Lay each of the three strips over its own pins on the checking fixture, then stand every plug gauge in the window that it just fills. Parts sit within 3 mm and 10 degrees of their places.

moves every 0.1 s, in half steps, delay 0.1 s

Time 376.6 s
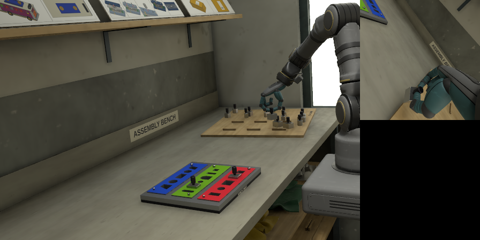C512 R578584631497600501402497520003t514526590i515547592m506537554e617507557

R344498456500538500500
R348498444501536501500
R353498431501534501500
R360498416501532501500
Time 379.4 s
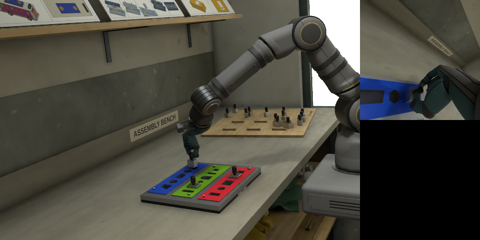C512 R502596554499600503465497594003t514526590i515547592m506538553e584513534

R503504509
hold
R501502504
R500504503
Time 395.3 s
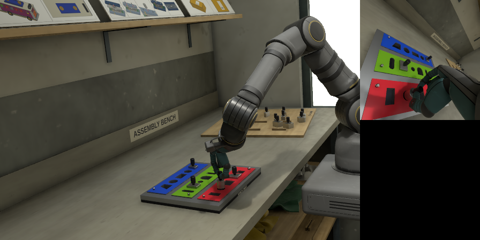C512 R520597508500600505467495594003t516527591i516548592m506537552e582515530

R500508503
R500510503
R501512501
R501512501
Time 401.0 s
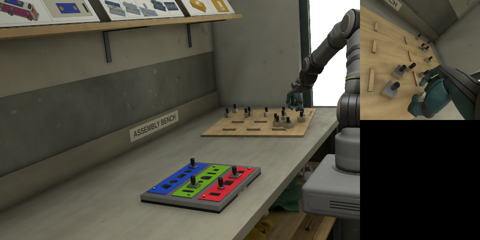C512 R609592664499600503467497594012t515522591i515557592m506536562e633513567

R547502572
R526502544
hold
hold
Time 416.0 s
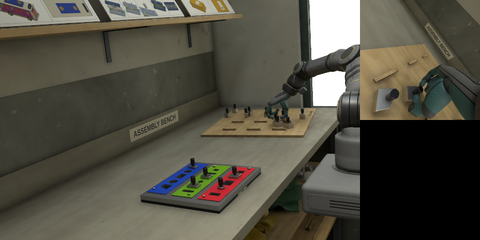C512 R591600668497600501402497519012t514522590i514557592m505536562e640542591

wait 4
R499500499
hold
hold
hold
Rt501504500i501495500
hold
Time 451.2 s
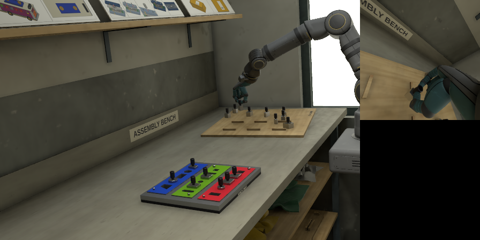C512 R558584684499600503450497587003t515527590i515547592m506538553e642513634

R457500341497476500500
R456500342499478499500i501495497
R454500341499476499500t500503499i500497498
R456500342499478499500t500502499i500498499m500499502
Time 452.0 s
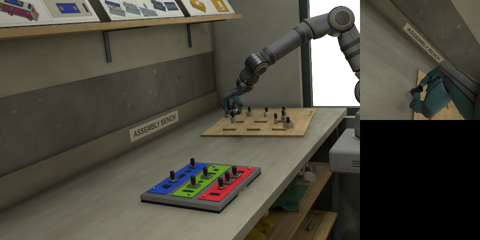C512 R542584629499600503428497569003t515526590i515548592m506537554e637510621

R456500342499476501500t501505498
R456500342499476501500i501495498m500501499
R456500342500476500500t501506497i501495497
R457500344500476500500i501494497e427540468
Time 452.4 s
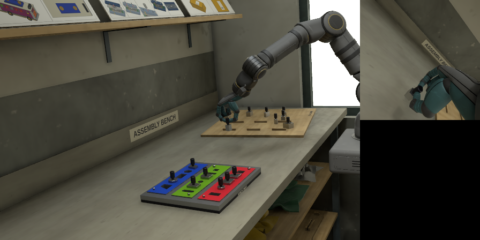C512 R535584603498600502419497559003t515527590i516548592m506538554e629513619

R457500344500476500500t501507498i501493497m500500499e427548459
R457500344499478501500e427552448
R456500342499476501500e430558434
R456498342499476501500e435564421
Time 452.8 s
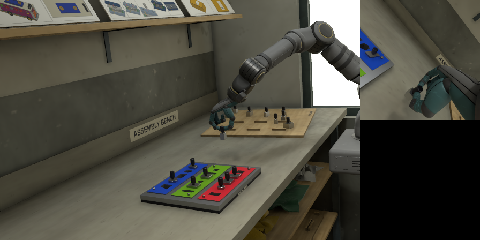C512 R527584577498600502412498548003t515527591i516547592m506538553e617521612

R457500344499476501500
R461514359499478501500
R469538388499482501500
R480556425
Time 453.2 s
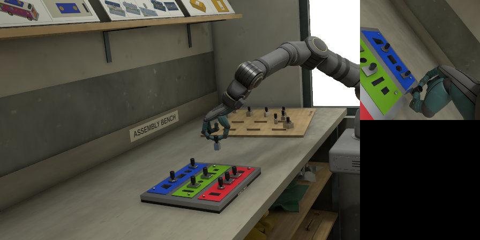C512 R521585555499600501407498538003t515527591i516547592m506538553e607532598

R489560463
R496548487
R499530499t501505498i500495497
R500516500t501503499i500497498m500500501
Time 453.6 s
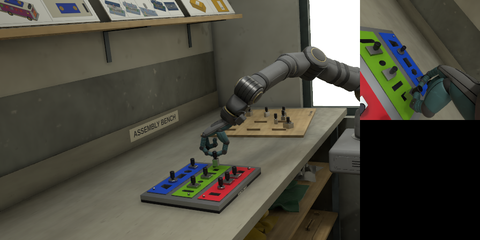C512 R518595545498600501406498533003t515527591i516547592m506538553e603539591

Rm500499502
hold
Rm500500502
hold
hold
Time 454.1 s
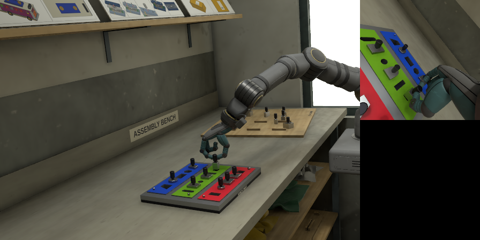C512 R518596545498600501406498533003t515527591i516547592m506537554e603540591

hold
hold
R501498504
hold
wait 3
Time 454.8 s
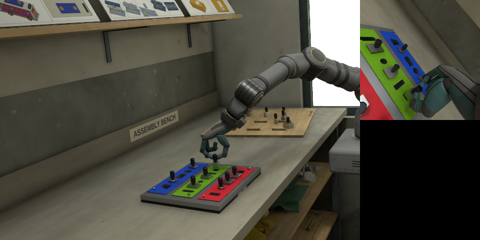C512 R518596545498600501406498533003t516527591i516547592m506538555e603540591

R500498503499504501500
R501500504496512504500
R503502506494516506500
hold
R501504504
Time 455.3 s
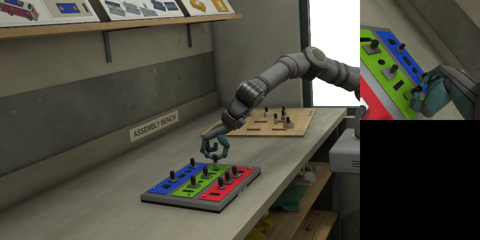C512 R519596545496600499407497538003t516527591i516547592m506538555e603539591

R500504503
R500508503
R501508501
R501510501
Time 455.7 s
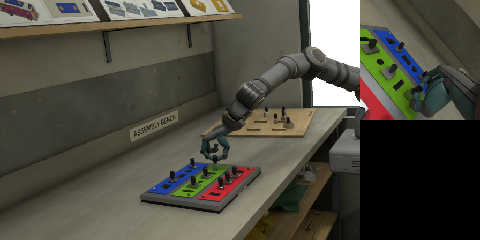C512 R518598546495600498408496540003t516527591i516547592m506538555e603539591

R501512501
R501512501
R500512503
R500510503
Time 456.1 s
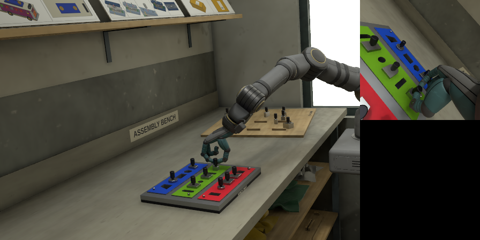C512 R519600545495600499408496540003t516527591i516547592m506538555e603540591

hold
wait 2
Rt500503499i500498499
Rt500501500i500499500
Rt500499500i500501500
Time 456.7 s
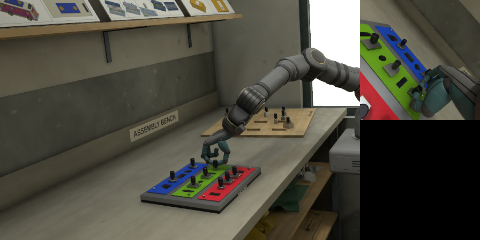C512 R519601546495600499408496540003t516527591i516547592m506538555e603540591

Rt500498500i500501500
Rt500498500i500502500
Rt500497500i500503500
Rt499494501i499507500m500500501
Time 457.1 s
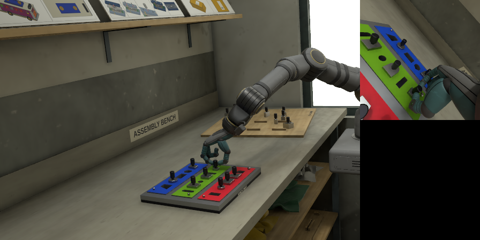C512 R519601546495600499408496540006t515525591i516549592m506538555e603540591

Rt499496499i499508499m500499504
Rt499499499m500500505
Rm500500505
R500496500i500501500m500500503
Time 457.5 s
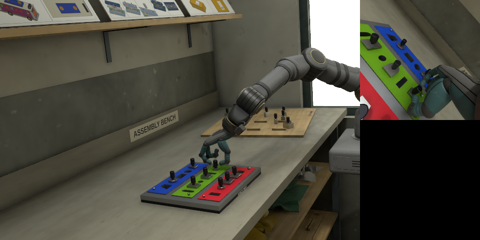C512 R519601546495600499408496540014t515520591i515557591m506537559e603540591

R500478500
R503456506e504488507
R505440531501502501500m500500501e509470527
R510438565501506501500
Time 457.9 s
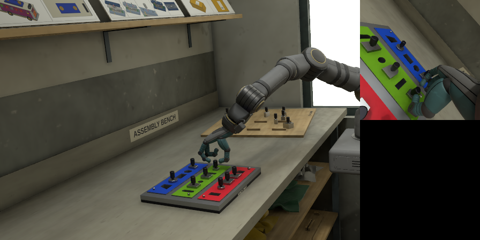C512 R518598545495600498408496540013t514521590i515558591m506537562e603540591

R517454606501508501500
R523474639501510501500
R526490659503512503500
R529498667503512503500e554442584
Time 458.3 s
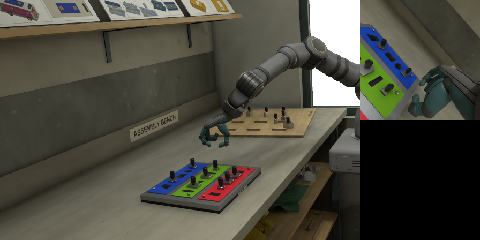C512 R521590559494600499410495543013t514521590i515558591m506537562e607530601

R529500667504514501500e557450576
R529500670503514500500
R529500667504514501500
R527500669504512501500
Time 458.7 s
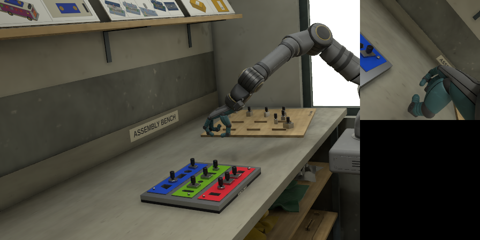C512 R525590586492600502413492549013t514521590i515558591m506537562e616521614

R529500667504512501500
R527500669504512501500e552480542
R529500667501512501500
R529500667503512503500
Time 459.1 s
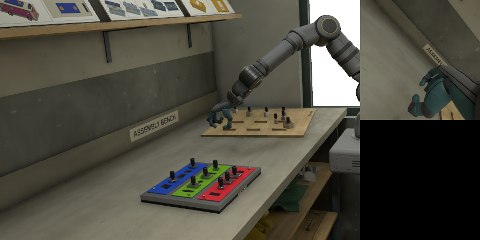C512 R529590610491600504417491554013t514521590i515558591m506537562e626516621

R527500669503514503500
R527500669504514501500
R527500669504512501500
R527500666503512503500e521512547
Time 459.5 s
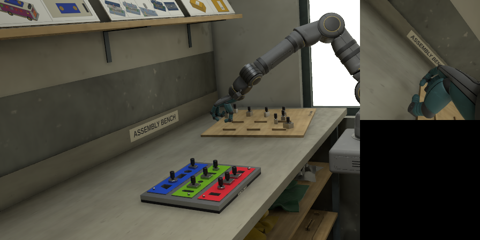C512 R533591641490599506421488561013t514521590i515558591m506537562e632515627

R527500666503512503500e518518553
R526500667503512503500e515524555
R527500669503512503500e512530558
R529500667504512504500e510536560
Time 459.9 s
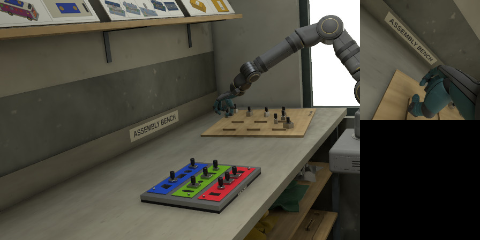C512 R538591668490599508426487566013t514521590i515558591m506537562e635517635

R529500667504514504500e508544562
R527500666504514504500
R526500667504514501500
R527500666504512501500
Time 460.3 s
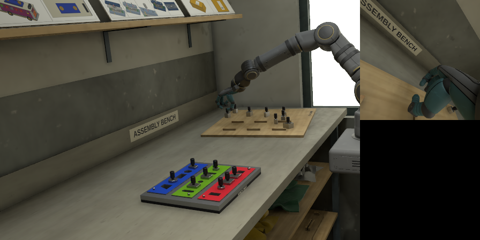C512 R542591695489599511431484571013t514521590i515558591m506537562e636524646

R525502655506510503500
R523502639504510504500
R518500611504508504500
R514500584503506503500
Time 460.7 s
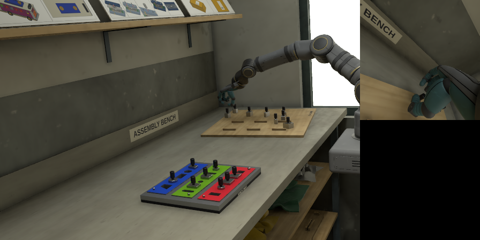C512 R546591721488598513436482574013t514521590i515558591m506537562e635536655

R508500551501504501500
hold
hold
hold
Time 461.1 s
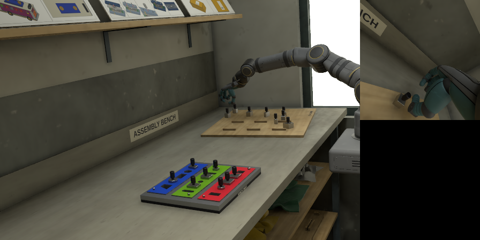C512 R548591732488598514438481576013t514521590i515558591m506537562e633543658

R500498500
hold
R500506500
R499518499
R496532499
R496542499501500499500
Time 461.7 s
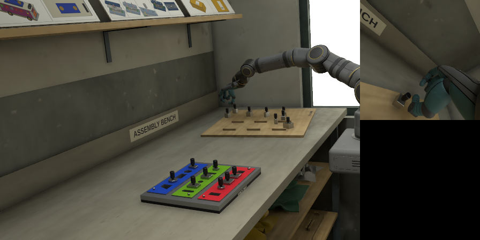C512 R548591732488598515438481576013t514521590i515558591m506537562e633544658

R499542499
R500536500
R500526500
hold
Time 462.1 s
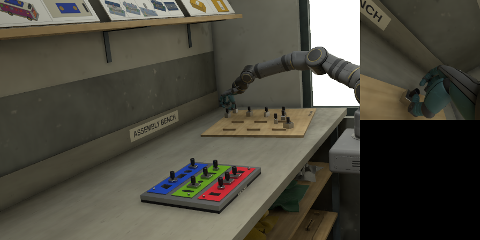C512 R547598732488598515438481576013t514521590i515558591m506537562e632545658

hold
hold
hold
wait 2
R501500499e507502504
